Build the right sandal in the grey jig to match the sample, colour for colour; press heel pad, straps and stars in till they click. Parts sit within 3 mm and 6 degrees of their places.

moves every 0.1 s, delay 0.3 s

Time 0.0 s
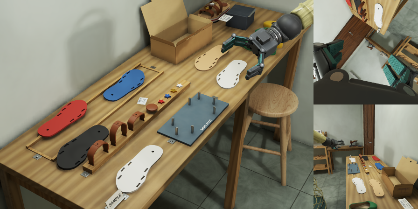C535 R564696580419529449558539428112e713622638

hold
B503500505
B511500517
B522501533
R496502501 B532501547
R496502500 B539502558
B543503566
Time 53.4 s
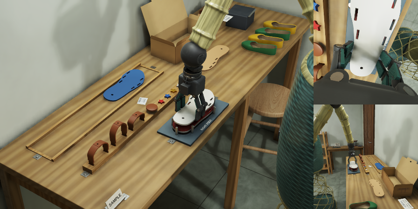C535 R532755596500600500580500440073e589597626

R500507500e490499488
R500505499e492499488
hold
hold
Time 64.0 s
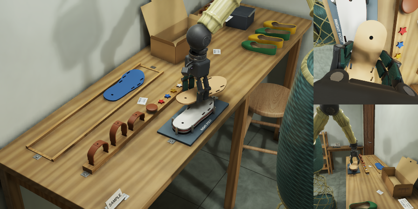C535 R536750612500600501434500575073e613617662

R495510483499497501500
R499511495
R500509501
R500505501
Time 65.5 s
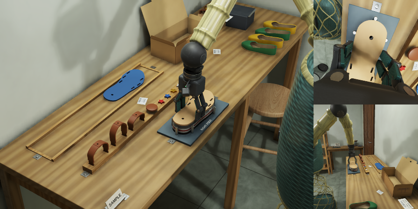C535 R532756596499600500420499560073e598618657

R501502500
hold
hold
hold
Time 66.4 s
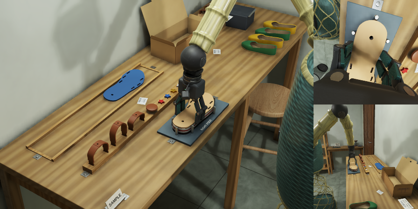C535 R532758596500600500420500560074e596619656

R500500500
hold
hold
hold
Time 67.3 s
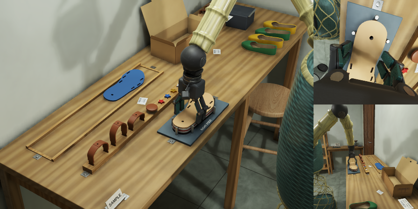C535 R532757596499600500420499560081e599618657

R463483515504498512480e504493497
R456492518503498507500e492503498
R455497519501498500500e483512501
R456500518498498493500e474521504
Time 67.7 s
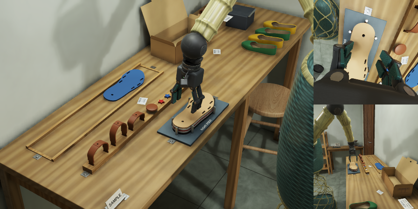C535 R524745599488599503420489558067e604614656

R459502517497498489500e469525504
R468507513497498490500e471523502
R478511508498499494500e478518500
R489512504500500498500e486511499
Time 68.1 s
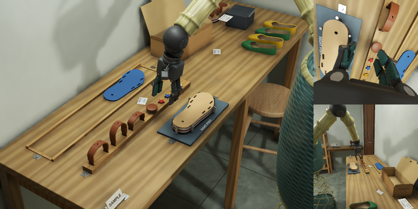C535 R505744607492600502418492556060e594622657

R497511501
R500508500
R501505499
hold
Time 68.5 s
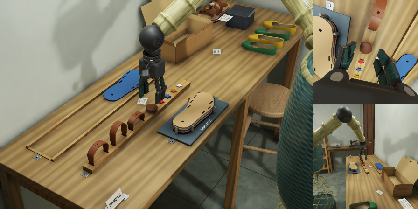C535 R497749611500600500417500555060e587627657

R500501500
R500500500
hold
hold
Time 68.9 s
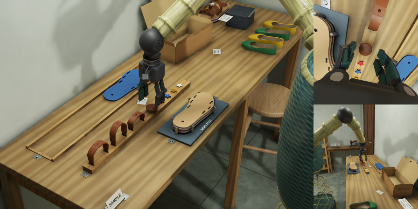C535 R497751611500600500417500555060e587628657

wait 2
R500507499500500500492
R500513499
R500515499
R501512500
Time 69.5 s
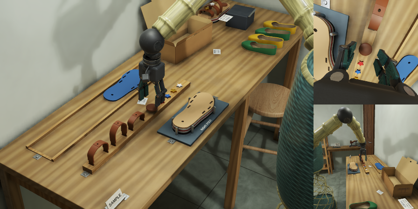C535 R497752610500600500417500555060e586628657

R501509500
R500505500
hold
R500501499
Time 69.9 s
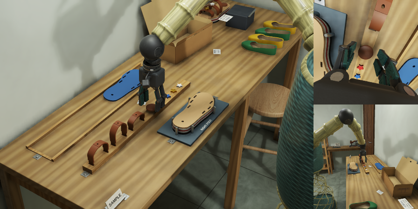C535 R497757610500600500417500555058e584630657

R500500499500500500495
hold
hold
hold
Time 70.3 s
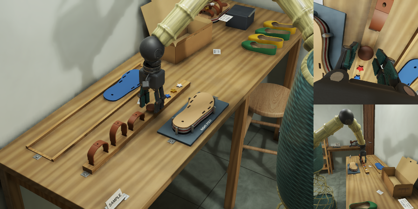C535 R497758610500600500417500555047e583630657

R501500500500500500497
hold
R500500500500500500490
Re500503502
hold
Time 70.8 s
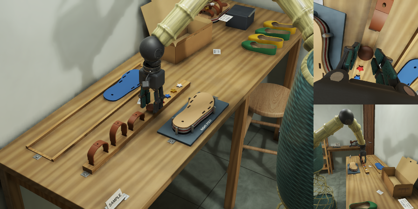C535 R497758610500600500417500555044e583630657

hold
hold
R500500499500500500490
hold
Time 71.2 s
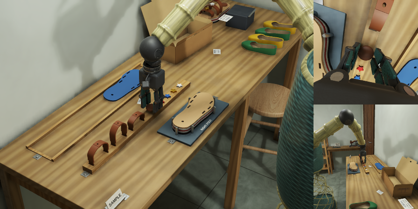C535 R497758610500600500417500555041e583631657

hold
R500491500
R501481499
R506468495e515486500
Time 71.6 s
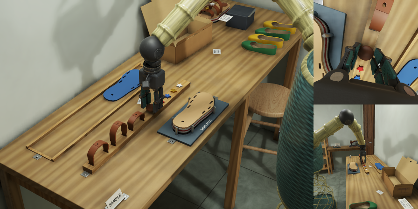C535 R497758610500600500417500555041e583631657

R512462489e520481499
R524467479e521478496
R535479470e519478494
R541490465e515480493
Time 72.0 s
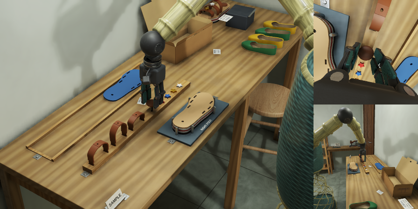C535 R499748609499600500417500555041e590625657

R542498464e510483492
R539503467e506487491
R532506472e502490492
R519511483e496497495
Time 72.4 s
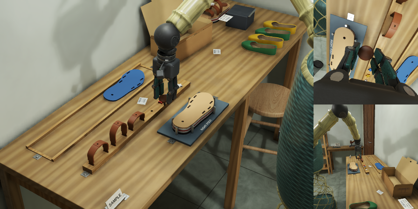C535 R514740596499600500417499555041e596615653

R507514494e492503498
R501512499
R500507500
R500503500
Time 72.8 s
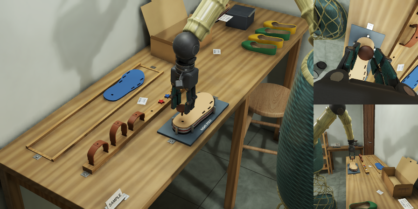C535 R525744586499600500417499555041e595613651

hold
hold
hold
R500499499
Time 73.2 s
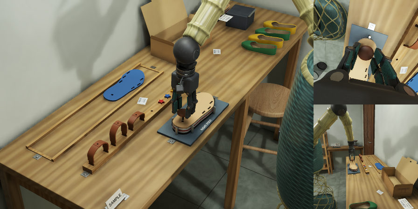C535 R525747587500600500417500555041e594614651

hold
hold
hold
R500501500
R499503500
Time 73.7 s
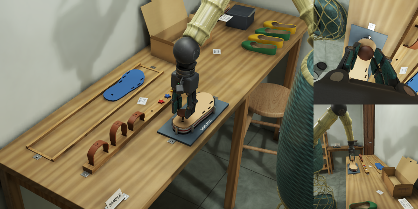C535 R525746586500600500417500555041e594614651

R499505500
R500506500
R500506500
R500505500
R500505500
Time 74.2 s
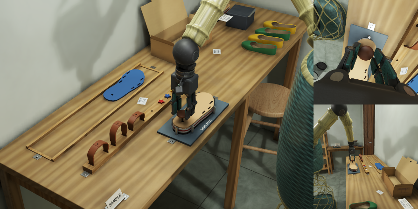C535 R525748587500600500417500555041e593615650

R500506500
R500506500
R500505500
R500505499
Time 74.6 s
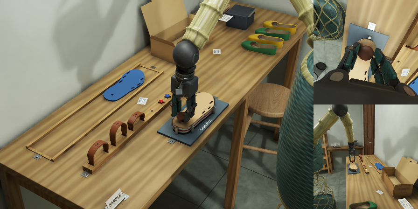C535 R525751587500600500417500555041e591615650

R500505499e497504501
R500506500e497504502
R500506500e497503501
R500504500
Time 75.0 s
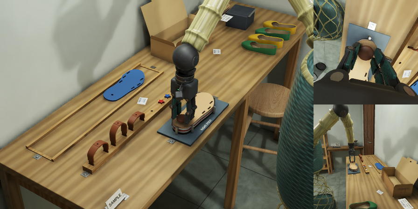C535 R525753587500600500417500555041e590616650

hold
hold
R500503499
R500506499
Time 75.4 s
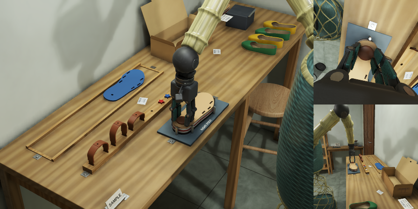C535 R525755587500600500417500555041e589617650

R500509499
R500512500
R500515500
R500518500
hold
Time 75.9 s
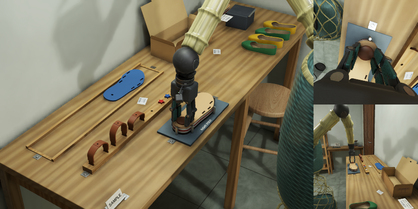C535 R525755587500600500417500555041e588617650

hold
R500509500
R500502500e500501501
R500500500e500501502
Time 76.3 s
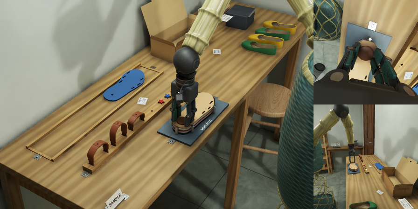C535 R525756587499600500417499555041e588617650

R500500499500500500510e499501501
R500500499
hold
hold
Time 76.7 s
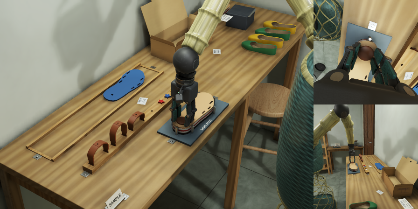C535 R525756587499600500417499555042e589618650

hold
hold
R500492500
R499482500
R494471500501500503500
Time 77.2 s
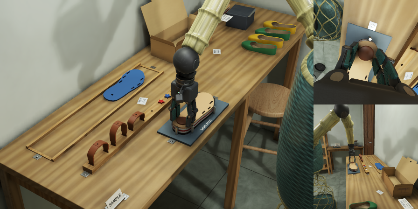C535 R525756587499600500417499555051e589617650

R485466501502500507496e519484498
R472471501502500512500e513486494
R459481502502500515491e501489489
R451490503502500510500e485498489
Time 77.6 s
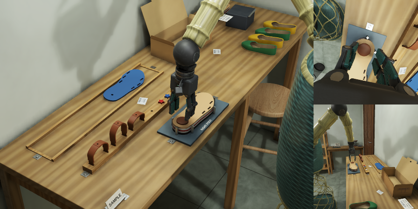C535 R522744587494600501417494555051e595612649

R447495503501500502500e473511493
R448500503499500492500e464523497
R453503503497500486500e459530498
R460507502497500487500e462529496
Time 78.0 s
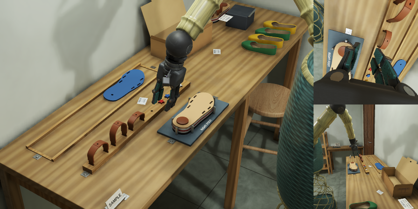C535 R502739588481598504418482555042e590612646

R469510501498500492500e469524494
R483512500500500496500e481515496
R495512501
R500510500500500501500
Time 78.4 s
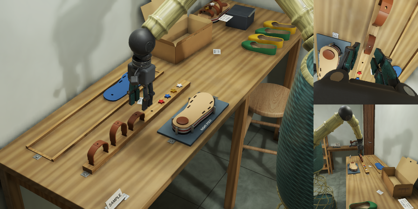C535 R485741590499600500417500555042e574624644

R501506500
R500503500
hold
hold
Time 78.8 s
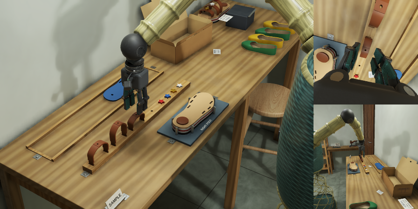C535 R483745590500600500417500555042e571626644

R501500499
hold
hold
hold
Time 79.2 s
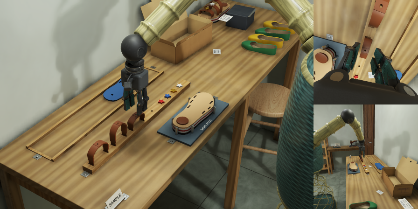C535 R483746590500600500417500555042e571626644

R501507500500500500492
R501513500
R501515499
R500512499
R500508500
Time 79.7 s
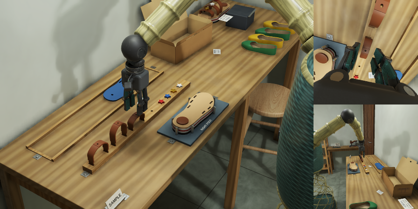C535 R484748590500600500417500555036e570627644

R500505500
R500503500
hold
hold
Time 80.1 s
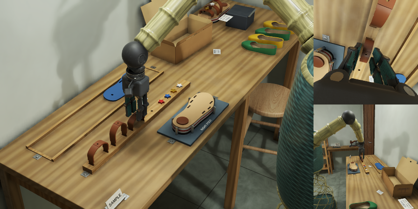C535 R484752590500600500417500555034e569629643

R500499500500500500495
hold
hold
hold
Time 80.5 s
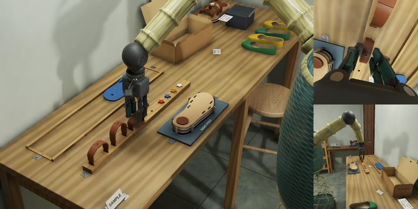C535 R484753590500600500417500555033e568629643

R500500500500500500497
hold
R500500500500500500488
hold
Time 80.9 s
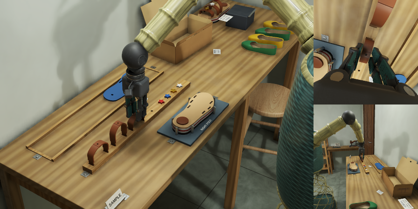C535 R483753590500600500417500555026e568629643

hold
hold
hold
hold
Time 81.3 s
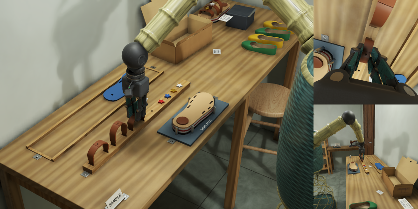C535 R483753590500600500417500555024e568629643

R500492499
R501482500500501500500e508493502
R508470503500505500500e517485504
R516464508500511500500e526478505
R526469513500520500500e532474505
R534480517500527499500e535474505
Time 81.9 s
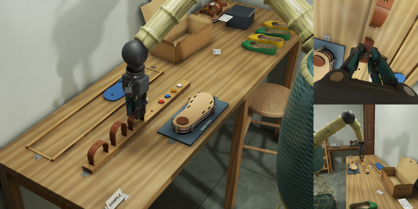C535 R484748590500600500417500556024e572625644

R538489519500530499500e535476504
R539494520500530499500e535478503
R539497520500531499500e534478502
R539498520500531500500e533479500
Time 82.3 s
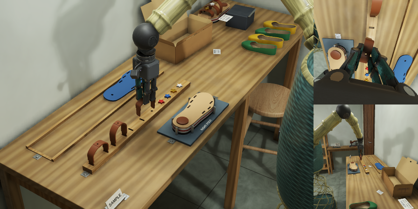C535 R496736596499600500440500580024e587614646

R539499520500530500500e533480499
R540499520500530499500e533481497
R539500520500530499500e532482495
R539500520500530499500e532482494
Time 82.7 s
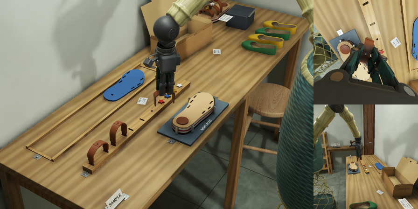C535 R513735605499600500482500598024e603605647

R539500520501530499500e531482492
R539501520501529499500e530483491
R537503519500523500500e529488494
R533505517500516500500e524492497
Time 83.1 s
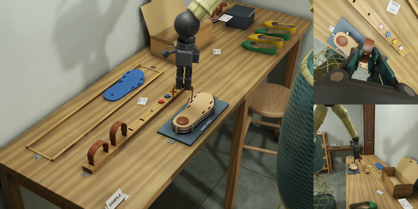C535 R530735613499600499527501596024e617597645

R520510511501508499500e508497498
R506512503e493501499
R499511500e489501499
R499506499
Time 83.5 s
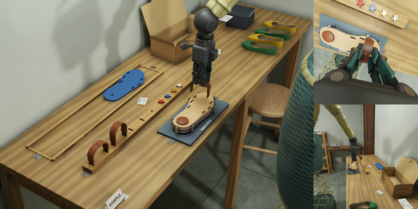C535 R546737621499600499555501584024e627594643

hold
R500500500
R499500500
hold
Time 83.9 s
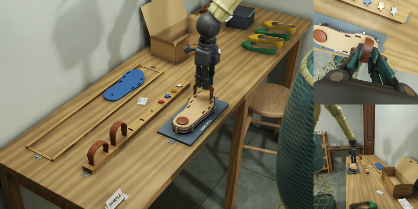C535 R546741621500600500555500583024e624594643

hold
hold
hold
R500501499
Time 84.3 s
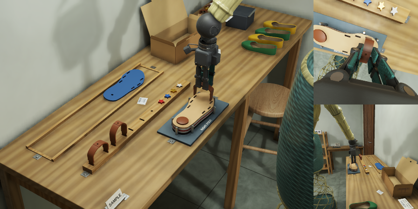C535 R546741621500600500555500583024e624594643

R500503498499500500500
R500504498
R500505499
R501505499
R500505499
R500505500
